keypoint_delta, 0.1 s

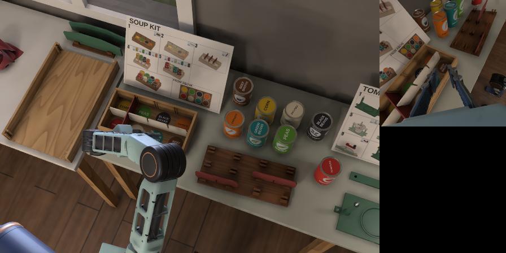R -199 1450 573, 61 74 28, 41 0 -91, 30. Camera 1575, -5 92 40, 100 6 0

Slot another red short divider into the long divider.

R537500486521500471501500465
